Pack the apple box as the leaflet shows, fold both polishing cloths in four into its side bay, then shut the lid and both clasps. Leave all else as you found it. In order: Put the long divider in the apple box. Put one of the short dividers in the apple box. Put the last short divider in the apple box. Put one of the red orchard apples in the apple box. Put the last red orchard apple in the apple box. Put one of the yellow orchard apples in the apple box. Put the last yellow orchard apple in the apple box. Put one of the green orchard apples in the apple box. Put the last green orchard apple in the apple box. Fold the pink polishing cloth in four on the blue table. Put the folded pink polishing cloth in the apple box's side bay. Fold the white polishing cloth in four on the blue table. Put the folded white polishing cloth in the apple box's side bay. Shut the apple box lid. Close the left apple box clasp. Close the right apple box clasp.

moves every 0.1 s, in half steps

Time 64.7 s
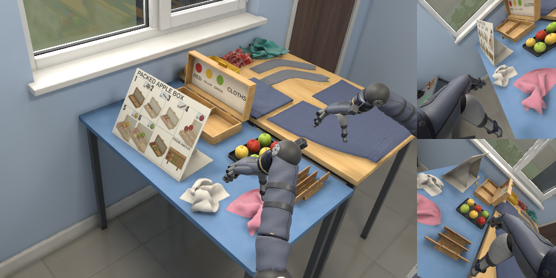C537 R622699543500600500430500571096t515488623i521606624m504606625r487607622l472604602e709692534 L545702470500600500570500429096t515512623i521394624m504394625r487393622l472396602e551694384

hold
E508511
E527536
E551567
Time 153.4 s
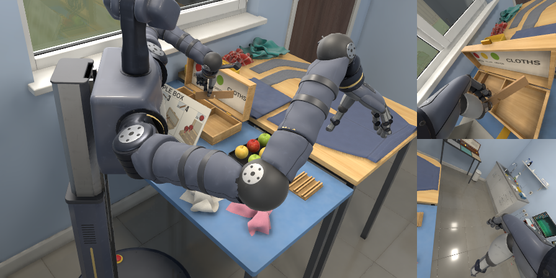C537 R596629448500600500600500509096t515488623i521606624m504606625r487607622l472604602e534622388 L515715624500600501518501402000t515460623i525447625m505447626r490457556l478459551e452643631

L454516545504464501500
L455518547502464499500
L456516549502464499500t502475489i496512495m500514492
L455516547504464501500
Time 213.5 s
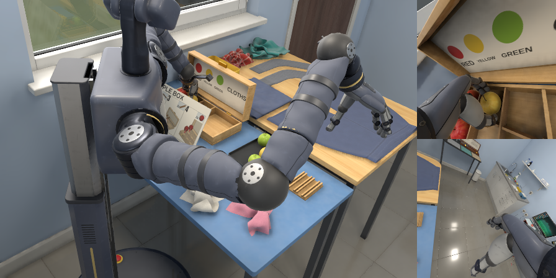C537 R596629448500600500600500509096t515488623i521606624m504606625r487607622l472604602e534622388 L500750668500600500483500401056t515488624i524418625m506418626r490458560l478460557e449637631

L500484500r500500502l500500501
L500474500l500500502
L500472500r500500502
L499468498r500500502
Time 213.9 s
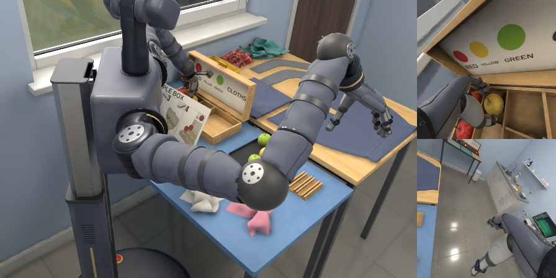C537 R596629448500600500600500509096t515488623i521606624m504606625r487607622l472604602e534622388 L500745668500600500483500401056t515488624i524418625m506418626r490458563l478460559e448634630

L501462496
L501458496r500501501l501501501
L501456496r500501501
L499468496r500501501
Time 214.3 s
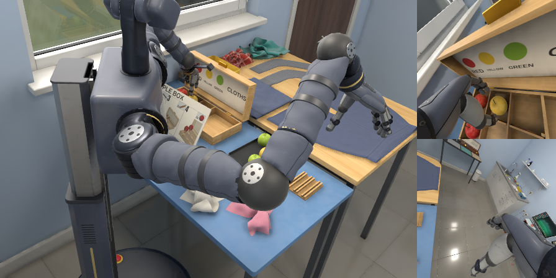C537 R596629448500600500600500509096t515488623i521606624m504606625r487607622l472604602e534622388 L500736667500600500484500401056t515488624i524418625m506418626r490459565l479461560e444629628

L499486498r500501501
Lr500501501
hold
L500500500t500501500i500499500m500499500
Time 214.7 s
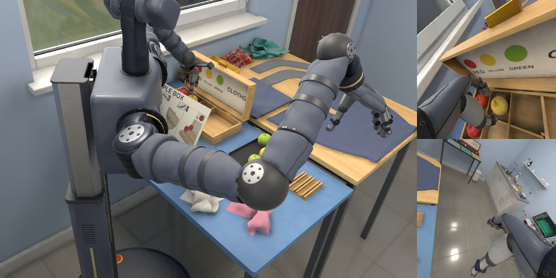C537 R596629448500600500600500509096t515488623i521606624m504606625r487607622l472604602e534622388 L500735667500600500483500401056t515488624i524418625m506418626r490460566l479461560e443627628

L500494475t500506500i500494500m500494500
L499484437i500494500
L500478413
L504478408
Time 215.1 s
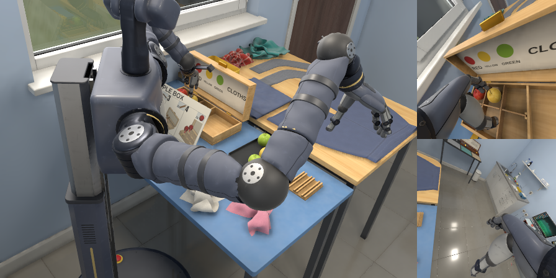C537 R596629448500600500600500509096t515488623i521606624m504606625r487607622l472604602e534622388 L500732654500600500484500401067t515494624i524412625m506412626r490460566l479461560e441625626

L518484411500498500500
L536492420
L554498429498498501500
L563502432
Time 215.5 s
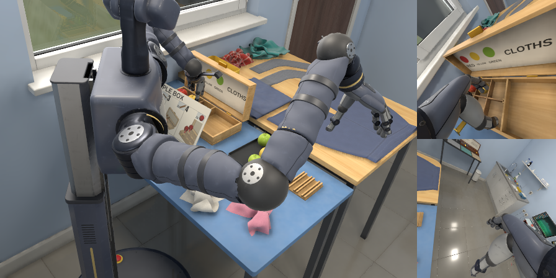C537 R596629448500600500600500509096t515488623i521606624m504606625r487607622l472604602e534622388 L508730637500600500485500401067t515494624i524412625m506412626r490460566l479461560e444629628

L570504432500498500500
L570502432500496500500
L570502432
L570502432500498500500
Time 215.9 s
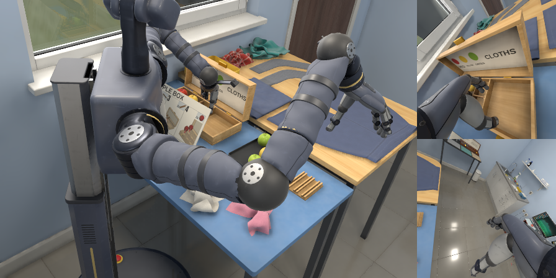C537 R596629448500600500600500509096t515488623i521606624m504606625r487607622l472604602e534622388 L523730622500600500487500401067t515494624i524412625m506412626r490460566l479461560e455644632

L570504434500498500500
L570504434500498500500
L570502434500498500500
L570502434500498500500
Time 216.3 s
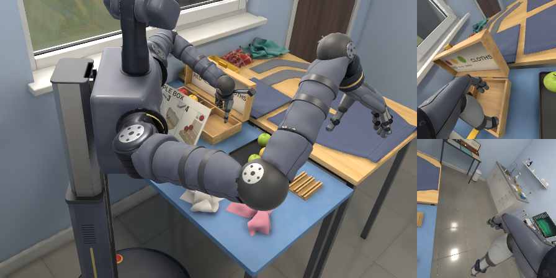C537 R596629448500600500600500509096t515488623i521606624m504606625r487607622l472604602e534622388 L538731607500600500489500401067t515494624i524412625m506412626r490460566l479461560e472661630

L570504434e587560470
L573506437e588550466
L574508439
L574510439500500500500
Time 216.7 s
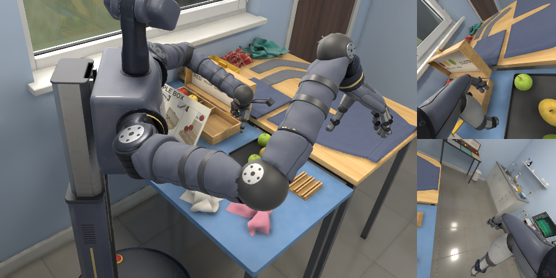C537 R596629448500600500600500509096t515488623i521606624m504606625r487607622l472604602e534622388 L554732594500600500489500401067t515494624i524412625m506412626r490460566l479461560e490673623

L572508439
L572508439
L568512445
L562518453
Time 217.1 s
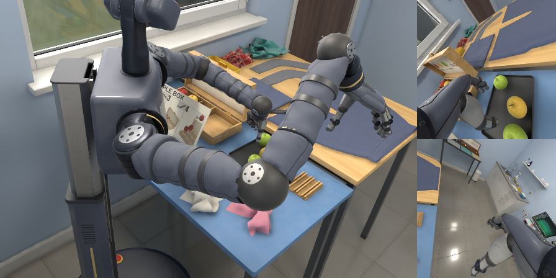C537 R596629448500600500600500509096t515488623i521606624m504606625r487607622l472604602e534622388 L569735581499600500489500401067t515494624i524412625m506412626r490460566l479461560e506680611

L555524462
L545528472e538508462
L530522483
L513510494
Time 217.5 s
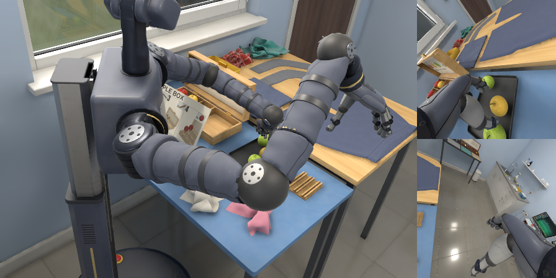C537 R596629448500600500600500509096t515488623i521606624m504606625r487607622l472604602e534622388 L578740576500600500489500401067t515494624i524412625m506412626r490460566l479461560e515683603

L502502499
hold
hold
L500510500
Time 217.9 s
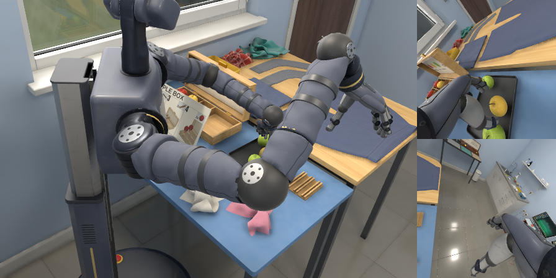C537 R596629448500600500600500509096t515488623i521606624m504606625r487607622l472604602e534622388 L578740576500600500489500401067t515494624i524412625m506412626r490460566l479461560e515683602

L500528500
L500538500
L500534500
L498528501
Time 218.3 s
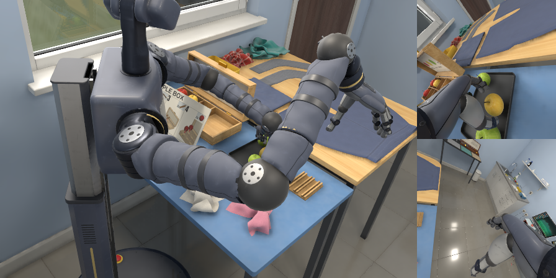C537 R596629448500600500600500509096t515488623i521606624m504606625r487607622l472604602e534622388 L578747576500600500489500401067t515494624i524412625m506412626r490460566l479461560e514685601

L500522500
L500518500
L499518498
L498512501
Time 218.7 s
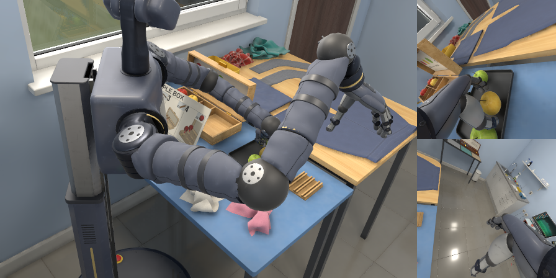C537 R596629448500600500600500509096t515488623i521606624m504606625r487607622l472604602e534622388 L578751576500600500489500401067t515494624i524412625m506412626r490460566l479461560e514687600

L498504501
L500500500
hold
Lt500498500i500501500m500501500
Lt500490500i500509500m500509500
Lt500487500i500512500m500512500
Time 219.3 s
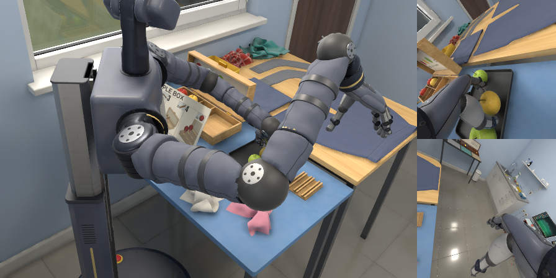C537 R596629448500600500600500509096t515488623i521606624m504606625r487607622l472604602e534622388 L578752576500600500489500401061t515491624i524415626m506415626r490460566l479461560e514688600

Lt500489500i500512500m500512500
Lt500497500i500501500m500501500l500500499
Lt500492499i499501500m500501499r500499498l500500498
Lt501488498i499502499m500502498r500500497l501500497
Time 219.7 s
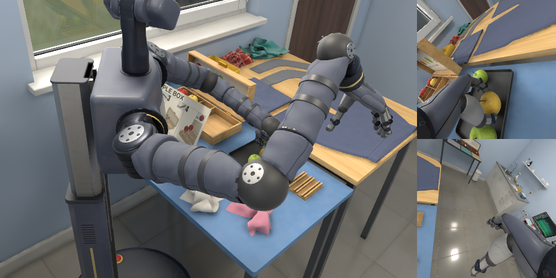C537 R596629448500600500600500509096t515488623i521606624m504606625r487607622l472604602e534622388 L578752576500600500489500401050t515486625i524420626m506421626r490460565l479461559e514688600

Li499504499m500504498r500500497
Lt501489499i499508499m500507499r500500497l501499497
Lr500500497
Lr500500497l500500498
